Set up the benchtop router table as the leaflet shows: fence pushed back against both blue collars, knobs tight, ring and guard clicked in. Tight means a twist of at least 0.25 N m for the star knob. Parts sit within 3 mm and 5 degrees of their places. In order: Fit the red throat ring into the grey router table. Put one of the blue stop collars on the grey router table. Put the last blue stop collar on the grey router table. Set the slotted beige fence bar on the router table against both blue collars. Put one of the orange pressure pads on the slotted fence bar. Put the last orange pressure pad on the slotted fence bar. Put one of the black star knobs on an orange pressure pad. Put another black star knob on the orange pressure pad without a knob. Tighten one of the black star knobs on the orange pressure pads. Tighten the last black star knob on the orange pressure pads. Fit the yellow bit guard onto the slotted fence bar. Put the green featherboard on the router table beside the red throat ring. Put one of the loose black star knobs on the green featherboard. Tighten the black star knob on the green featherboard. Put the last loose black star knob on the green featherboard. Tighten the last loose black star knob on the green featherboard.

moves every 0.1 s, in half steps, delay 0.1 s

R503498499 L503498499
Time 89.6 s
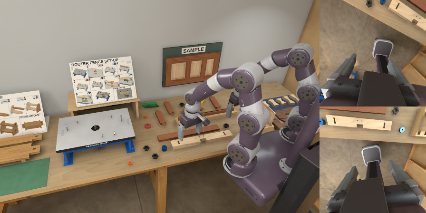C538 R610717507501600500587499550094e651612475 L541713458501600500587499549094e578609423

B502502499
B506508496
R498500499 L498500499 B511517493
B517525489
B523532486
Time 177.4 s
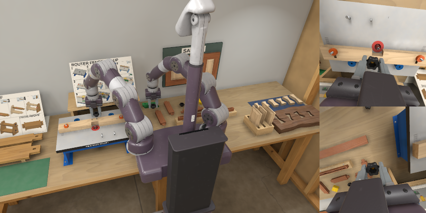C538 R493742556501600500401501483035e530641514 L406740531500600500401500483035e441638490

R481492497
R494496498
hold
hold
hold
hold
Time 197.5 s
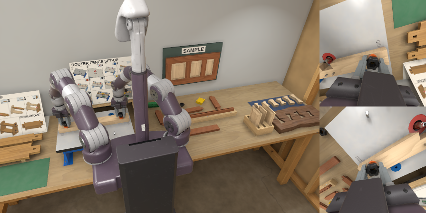C538 R442751544500600500401500516035e479649503 L360750521500600500403500523035e392645480

R503498499499604502500 L504498498499602502500
R504498498499606502500 L504496498499606502500
R504498498497606501500 L504496498499608502500
R504498498497606501500 L504496498499606502500
R504498498497606501500 L504496498499606502500
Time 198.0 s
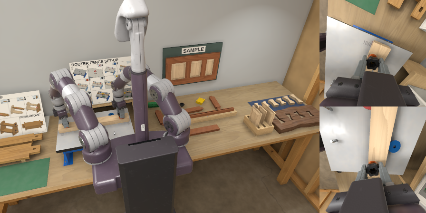C538 R442751544500600501457499590035e479649503 L360750521501600500464500593035e392645480

R504498498496606502500 L504496498499606502500
R504498498498606503500 L504496498501606503500
R504498498498606503500 L504496498501606503500
R504496498498606503500 L504496498501606503500
R504496498498608503500 L504496498501608503500
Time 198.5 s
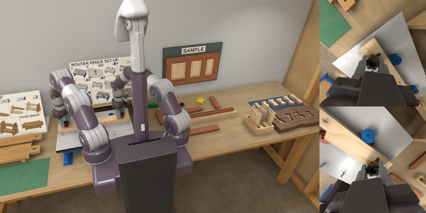C538 R442751544501600501553499585035e479649503 L360750521501600500559499581035e392645480

R502496497498608503500 L504496498501608503500
R502496497498606503500 L502496497501606503500
R502496497498606503500 L502496497501606503500
R502496497498606503500 L502496497501606503500
R502496497498606503500 L502496497501606503500
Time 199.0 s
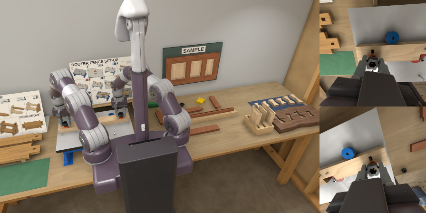C538 R442751544501600501600499500035e478649503 L360750521501600500600499493035e392645480

R502496497500606504500 L502496497501606503500
R502496497500606504500 L502496497501606503500
R502496497500606504500 L502496497501606503500
R502496497500608504500 L502496497501606503500
R502496497500608504500 L502496497501606503500
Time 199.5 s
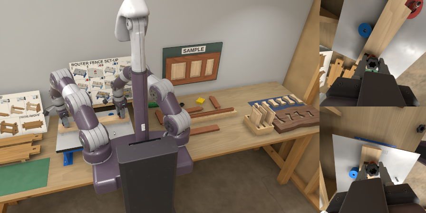C538 R442751544501600500554499416035e478649503 L360750521501600499548499412035e392645480

R501496498501606503500 L502496497501606503500
R501496498501606503500 L502496497501608503500
R501496498501606503500 L501496498502606501500
R501496498501600503500 L501496498502598501500
R501496498501562503500 L501496498502562501500
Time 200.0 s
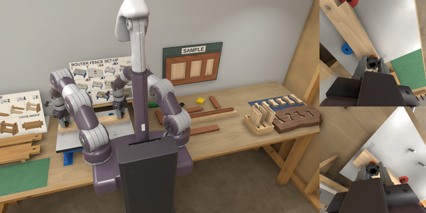C538 R442751544501600499458500409035e478649503 L360750521501600499452500412035e392645480

L501496498502522501500
hold
L501496498502500501500
hold
hold
R501494498
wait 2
R501494498501500503515 L501496498502500501515
hold
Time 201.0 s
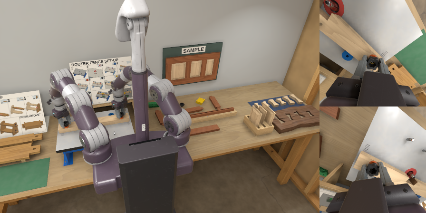C538 R442751544501600499443500418035e478649503 L360750521501600499437500422035e392646480

hold
L504498498
R503498499502476501500 L506498499500476500500
R503498499502434501500 L504498500500434500500
R502498497500404500500 L503496499500404500500
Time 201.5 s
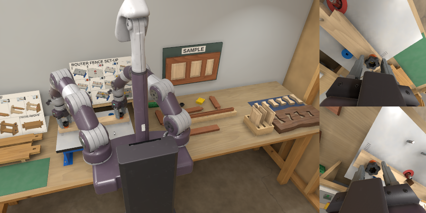C538 R442751544500600500455500411050e479648503 L360750521500600500448500414050e392645480

R502498497500394500500 L502496497502394501500
R504498498502394501500 L502498497502392501500
R504498498502394501500 L504498498500394500500
R503498499503394499500 L503498499501394498500
R503498499503394499500 L503498499501394498500
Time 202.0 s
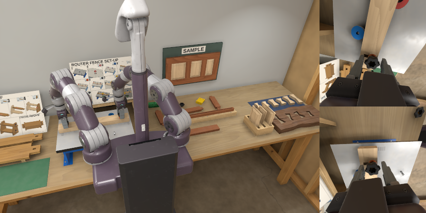C538 R442751544500600500550500413050e479648503 L360750521500600500544500410050e392645480

R503498499500394500500 L501498498500394500500
R502498497500394500500 L503496499500394500500
R504498498502394501500 L504496498500394500500
R504498498502392501500 L504498498500394500500
R503498499501394498500 L504498498502394501500
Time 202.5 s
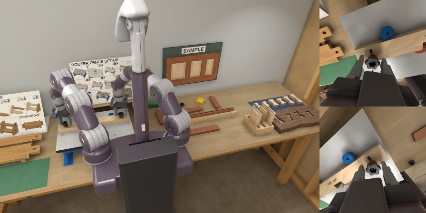C538 R442751544499600500600501496050e479648503 L360750521500600500599500489050e392645480

R501500498501394498500 L501498498503394499500
R501498498502394501500 L501496498501394498500
R503498499502394501500 L503496499501394498500
R504498498502394501500 L503498499500394500500
R504498498501394498500 L504498498500394500500
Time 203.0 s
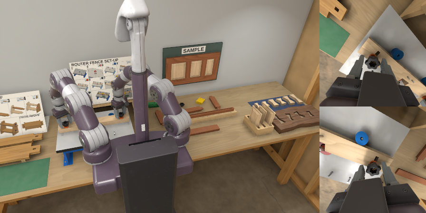C538 R442751544499600500557500582050e479648503 L360750521500600500563500578050e392645480

R503498499501394498500 L503498499502394501500
R503498499502394501500 L501498498502392501500
R503498499502394501500 L501496498501392498500
R504498498503394499500 L504496498501394498500
R502498497503394499500 L504498498502394501500
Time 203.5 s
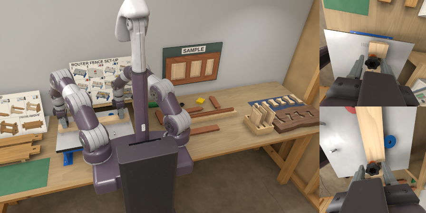C538 R442751544500600500461500592050e479649503 L360750521501600500467500594050e392646480

R502498497502392501500 L504498498502394501500
R503498499500394500500 L503496499500394500500
R503498499500394500500 L503496499500394500500
R503498499502418501500 L503498499502418501500
R503498499502460501500 L501498498502460501500
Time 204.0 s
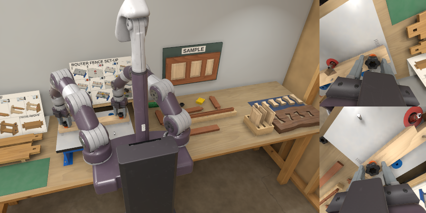C538 R442751544500600500402500519050e479649503 L360750521500600500403500525050e392646480

hold
hold
R502498497500502500476 L504498498500502500476
hold
hold
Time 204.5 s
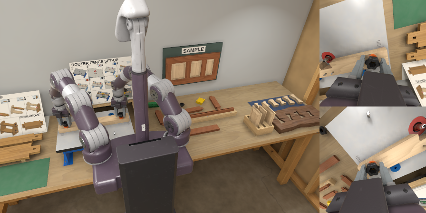C538 R442751544500600500400500509036e479649503 L360750521500600500401500516036e392645480

R501498498
R501498498500524500500 L503498499500524500500
R501498498500566500500 L503498499500566500500
R501498498499596502500 L503498499500596500500
R501498498499608502500 L504498498500606500500
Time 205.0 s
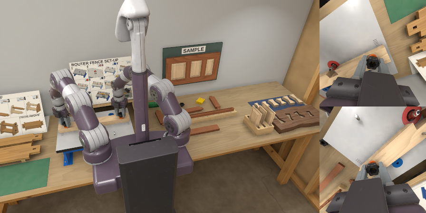C538 R442751544500600500408500540035e479649503 L360750521500600500412500547035e392645480

R501498498499608502500 L504498498499608502500
R501498498499606502500 L504498498499606502500
R501498498499606502500 L504498498499606502500
R502498497499608502500 L504496498499606502500
R502498497498608503500 L504496498499608502500
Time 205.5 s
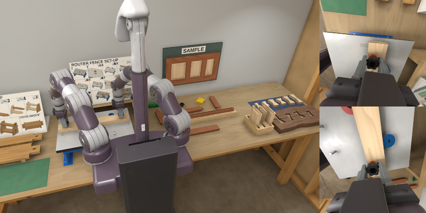C538 R442751544500600501485499599035e479648503 L360750521501600501492500600035e392646480

R502498497498606503500 L504496498499608502500
R502498497498606503500 L504496498499606502500
R502498497498608503500 L504496498500606504500
R502498497498608503500 L504496498500606504500
R502498497498606503500 L502496497501606503500
